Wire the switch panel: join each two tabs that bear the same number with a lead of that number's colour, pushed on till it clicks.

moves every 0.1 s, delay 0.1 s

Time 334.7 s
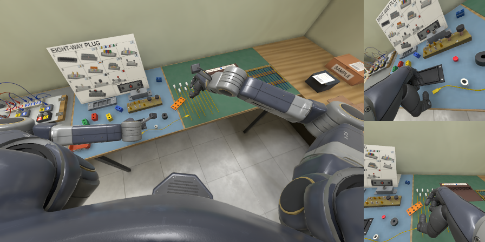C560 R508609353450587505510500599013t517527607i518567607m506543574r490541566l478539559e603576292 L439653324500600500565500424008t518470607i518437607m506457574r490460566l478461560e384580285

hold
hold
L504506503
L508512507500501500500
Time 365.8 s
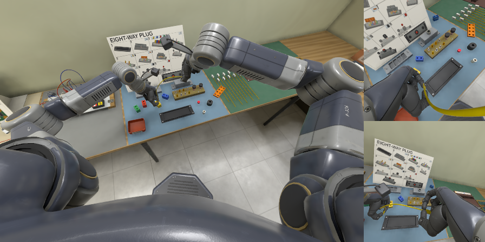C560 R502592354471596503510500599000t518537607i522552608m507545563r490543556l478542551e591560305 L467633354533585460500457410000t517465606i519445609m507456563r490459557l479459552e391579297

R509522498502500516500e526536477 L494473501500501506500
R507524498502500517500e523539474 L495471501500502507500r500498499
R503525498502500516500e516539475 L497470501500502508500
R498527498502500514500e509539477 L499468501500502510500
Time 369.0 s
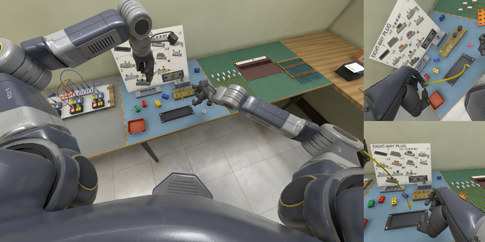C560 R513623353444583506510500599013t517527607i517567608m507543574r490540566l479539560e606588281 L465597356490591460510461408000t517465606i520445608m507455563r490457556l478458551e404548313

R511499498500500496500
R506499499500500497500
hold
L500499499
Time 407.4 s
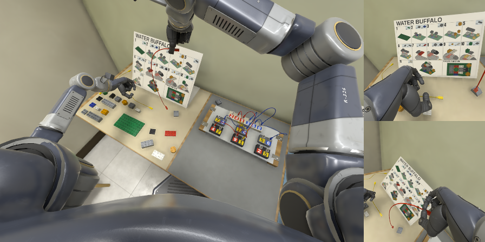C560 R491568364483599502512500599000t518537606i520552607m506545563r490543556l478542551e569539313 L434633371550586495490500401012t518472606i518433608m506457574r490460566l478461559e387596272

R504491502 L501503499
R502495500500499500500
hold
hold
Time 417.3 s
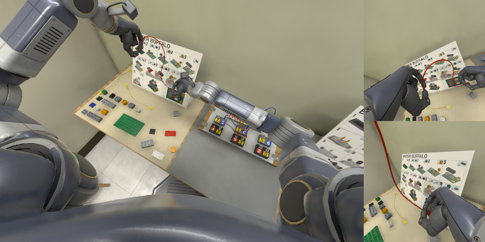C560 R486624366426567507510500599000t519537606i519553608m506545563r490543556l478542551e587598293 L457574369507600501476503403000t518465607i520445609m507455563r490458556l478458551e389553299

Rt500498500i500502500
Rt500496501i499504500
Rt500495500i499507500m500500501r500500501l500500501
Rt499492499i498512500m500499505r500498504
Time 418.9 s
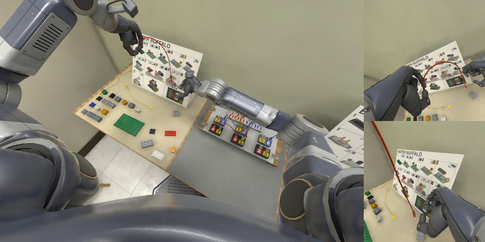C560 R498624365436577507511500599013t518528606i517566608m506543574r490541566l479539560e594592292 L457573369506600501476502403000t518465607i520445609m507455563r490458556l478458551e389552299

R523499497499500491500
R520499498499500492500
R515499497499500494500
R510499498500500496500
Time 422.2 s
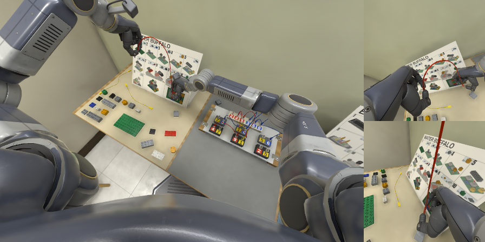C560 R486633368451586486477503597010t518529607i518565608m506543574r490540566l479539560e582582305 L457573369506600501476502403001t519466607i519445608m507455563r490457556l478458551e389553299

Ri500495500
Ri500495500
Rt500501500i500495500 Lt500492496
Rt500502500i501495500
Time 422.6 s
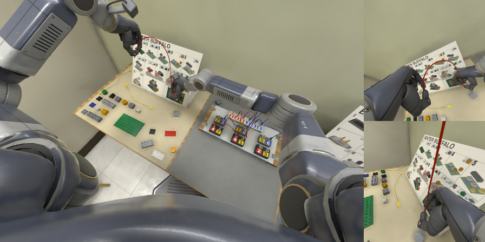C560 R486633368451586486476502597004t518533607i518559608m506543574r490540566l479539560e582582305 L457573369506600501476502403001t519466607i519445608m507455563r490457556l478458551e389552299

R501499499t500504500i501495500
Rt500502500i501497500
Rt500501498i500498498m500500499r500500499
Rt501503497i501496496m500500497r500500497l500500498
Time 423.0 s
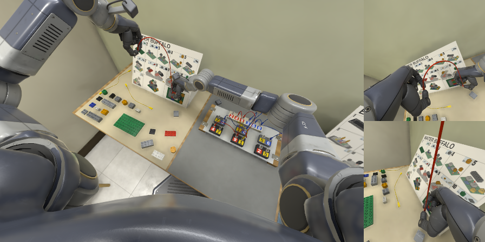C560 R486633368451586486477502597000t517534607i519556609m506543574r490540566l479539560e582582305 L457573369506600501476502403000t518466607i519445608m507455563r490457556l478458551e389552299

Rt501504497l501500497
Rt501505498i501495498m500500497r500500497
Rm500500497r500500497l501501497
Rm500500497r500500497
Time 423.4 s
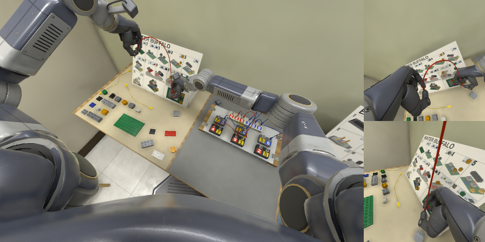C560 R486633368451586486477502597000t518535606i519555608m506543571r490540563l479539557e582582305 L457573369506600501476502403000t518466606i519445608m507455563r490457556l478458551e389552299

Rm500500497r500500497l500500498
Rt500504498m500500497r500500497l500500498
R502499498
R507498498500501500500m500500497r500501497l500501498
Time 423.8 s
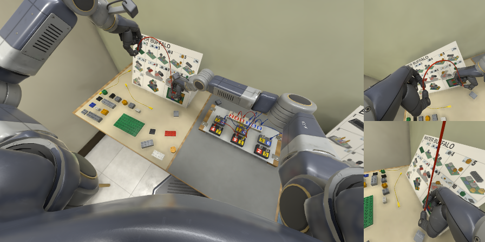C560 R486633368451586486477502597000t518534606i519555608m506543567r490540559l479540554e582582305 L457574369506600501476502403000t518466607i519445608m507455563r490457556l478458551e389552299

R513496498501503500500
R523494497501504500500
R533492496501506499500m500501498r500501499l500501499e524496488
R542490496501507499500e529494484
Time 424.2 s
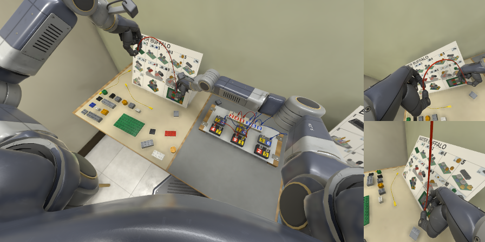C560 R493631368451587489481502598000t518535606i519555608m506543565r490541557l478540552e587582302 L457574369506600501476502403000t518466607i519445608m507455563r490457556l478458551e389552299

R548488495501508499500e532495479
R550488495501509499500m500501499r500501499l500501499e532497475
R549488495501509499500e529496475 L501499499
R548488496501508499500e527495474 L503500500
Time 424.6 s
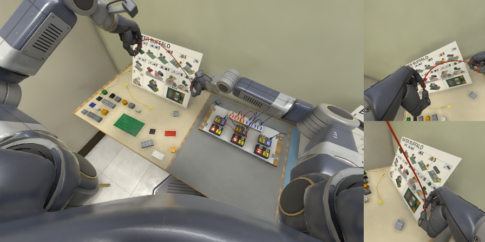C560 R516625366452588499496499600001t518535606i519555608m506545563r490542556l478542551e604579290 L457573369506600501476502403000t518466606i519445608m507455563r490457556l478458551e389552299

R547489496501508499500e524494474 L506500500500500499500
R543489496501508500500e520494476 L515501501499500497500
R539490496500507500500 L525503503499501496500
R534492497500506499500 L535505505499501494500e515503517
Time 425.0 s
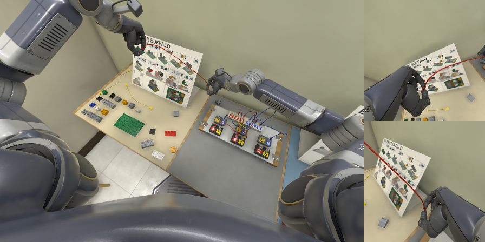C560 R534622365452588505507498600001t518535606i519555608m506545563r490542556l478542551e611578282 L462574370509600500476502403000t518465606i519445608m507455563r490457556l478458551e390553301

R531493497501505499500 L542505507499501492500e520502520
R529493497501505499500 L546506507499501492500e524504522
R528493497501505500500 L548506507499501492500e527508523
R528492497501505500500 L548506508499502491500t500494497e527509521
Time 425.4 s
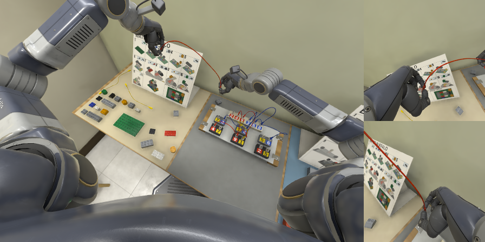C560 R549618364454588510516497599001t518535606i519555608m506545563r490542556l478542551e618575271 L484576374521598497474503403000t518465606i519445608m507455563r490457556l478458551e401554312

R528493496500505499500 L548507507498502491500e527508519
R528493496500505499500 L547507507498501491500
R528492497501505500500 L547506507499501491500
R527492497501505500500e505496486 L548507507499501491500
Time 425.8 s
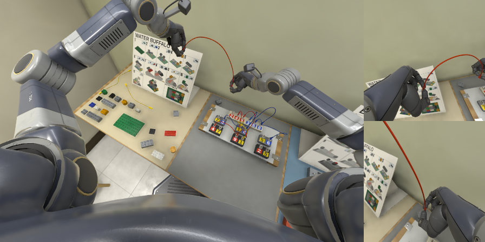C560 R561615363455588514524496597001t518535606i519555608m506545563r490542556l478542551e621574263 L505580377534594493472503404000t517465606i519445608m507455563r490457556l478458551e414558320

R527493497501505499500e505493487 L548507507499501491500
R528493497501505499500e505494487 L547507508499501492500
R527493497501505500500e504496488 L546507507499501492500
R524493497500504500500 L541505506499501492500
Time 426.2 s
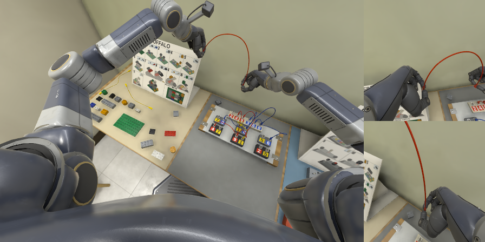C560 R572612363457588519530495595001t518535606i519555608m506545563r490542556l478542551e623572258 L524583380544590491471504404000t517465606i519445608m507455563r490457556l478458551e425561324

R520494497500503499500 L534504505499501493500
R514495498501503499500 L524503504500501495500
R508497499 L515501502500500496500e511501501
R503498499 L506500500
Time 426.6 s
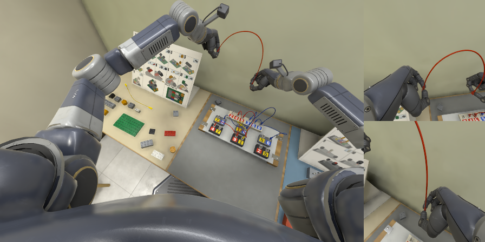C560 R581611362459589521535494594001t518535606i519555608m506545563r490542556l478542551e623571253 L539585383552585488470505405000t517465606i519445608m507455563r490457556l478458551e437565326

hold
hold
Rt501504499i500495496r499501499
hold
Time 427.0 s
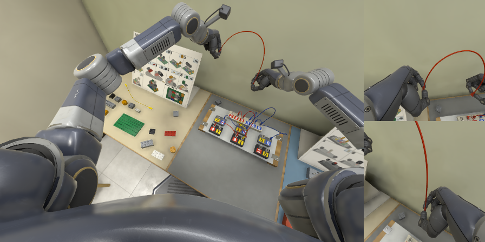C560 R581611362459589521535494594001t518535606i519555608m506545563r490542556l478542551e624571253 L540585383552585489470506405000t517465606i519445608m507455563r490457556l478458551e438564326

hold
R497499499 L498499499
L497499499
hold
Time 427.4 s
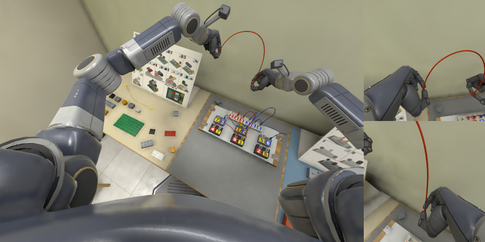C560 R581611362459589521535494594001t518534606i519555608m506545563r490543556l478542551e624571253 L540585383552585489470506405000t517465606i519445608m507455563r490457556l478458551e438564326

R498499499
hold
hold
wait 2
B497499495
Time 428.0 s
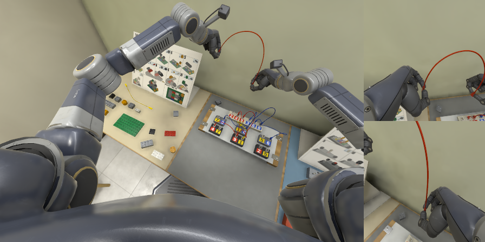C560 R581611362459589521535494594001t518534607i519555608m506545563r490543556l478542551e624571253 L539585383552585489470506405000t517465606i519445608m507455563r490457556l478458551e437565326

B490496481
Lt501494498i502508494 B480492463
R502497495 B472490450
B469489446
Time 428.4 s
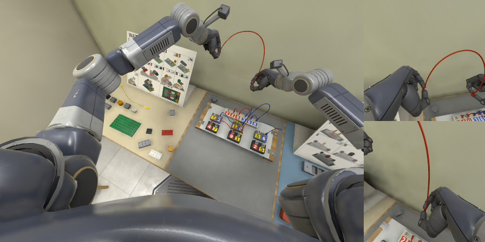C560 R581611361459589521534494594001t518534607i519555608m506545563r490543556l478542551e625571251 L540585382553584488470505405000t517465606i519445608m507455563r490457556l478458551e438564324

B472490451
B480492464
B491496482
hold
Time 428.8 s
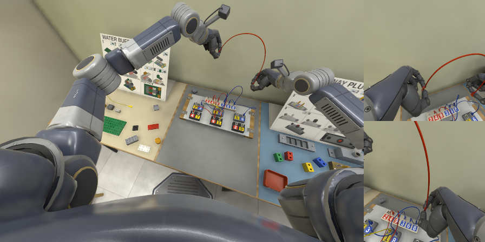C560 R580610363458588522535493594001t518534607i519555608m506545563r490543556l478542551e622571256 L539584383552585489470506405000t517465606i520446607m507455563r490457556l478458551e436565328

hold
hold
Li501507496
hold
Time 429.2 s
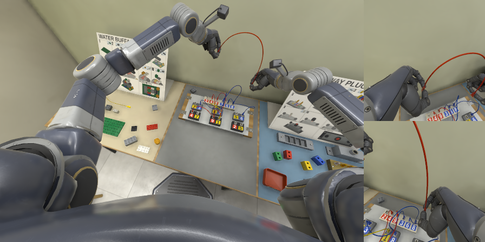C560 R581611362459589521535494594001t518534607i519555608m506545563r490543556l478542551e624571253 L539586383552584488470505405000t517465606i520446607m507455563r490457556l478458551e438565325

hold
hold
hold
hold
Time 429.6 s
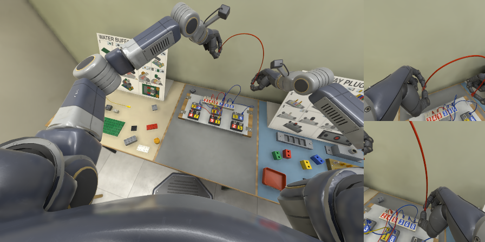C560 R581610362459588521535494594001t518534607i519555608m506545563r490543556l478542551e623571254 L539585383552585489470506405000t517465606i521446607m507455563r490457556l478458551e437565327

Lt502493497
hold
hold
hold
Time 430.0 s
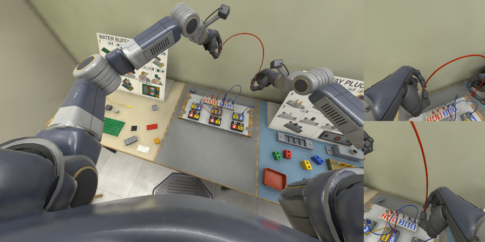C560 R581610362459589521535494594001t518534607i519555608m506545563r490543556l478542551e624571253 L539585383552585489470506405000t517465606i521446607m507455563r490457556l478458551e437565326

hold
L499505499
Rt500507497i501493497 L499513499t503492496
Rt500508496i501493496 L499524498
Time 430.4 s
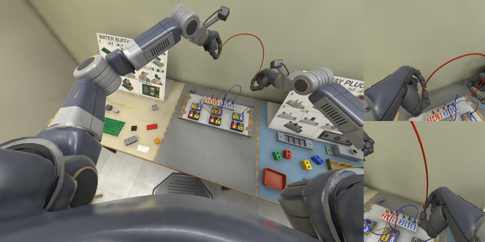C560 R581610362459589521535494594001t518534607i519555608m506545563r490543556l478542551e624571253 L540588383552585489470506405000t518465606i521446607m507455563r490457556l478458551e437566326

Ri501492496 L498533499
Rt501509496i502492496 L498542499e499521496
L499547499e500522495
R499500499 L499548499e501525493
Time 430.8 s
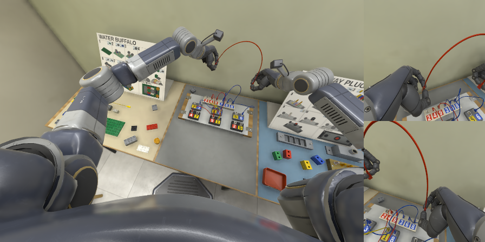C560 R581610362459589521535494594001t518534607i519555608m506545563r490543556l478542551e624571253 L539603383552585488470506405000t519465606i521446607m507455563r490457556l478458551e437573325

R499502499 L499547498e503524493
R499505499 L499544498e504521493
R499506499 L499541499e506519494
R499508499 L499538499e506517494
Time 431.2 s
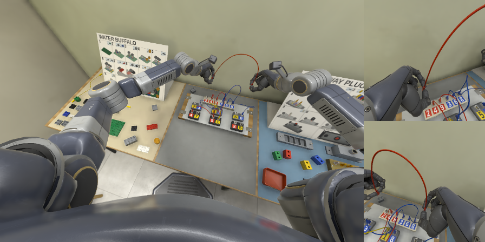C560 R581612362459589521535494594000t518535607i520555608m506545563r490543556l478542551e624572253 L539623383552585488470506405000t519465606i521446607m507455563r490457556l478458551e437583322

R499510499 L499536499e507516494
R499511499 L498535499e508515494
R499511499 L498535498e508514494
R499509499 L499531498
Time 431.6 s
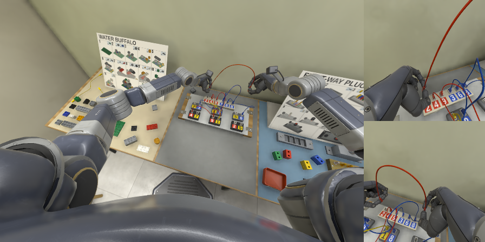C560 R581617362459589521535494594000t518535607i520555608m506545563r490543556l478542551e623574253 L539640383552585488470506405000t519465606i521446607m507455563r490457556l478458551e440590319

R499507499 L499526499
R499505499 L499518499
R499503499 L499511499
R499501499 L499504499
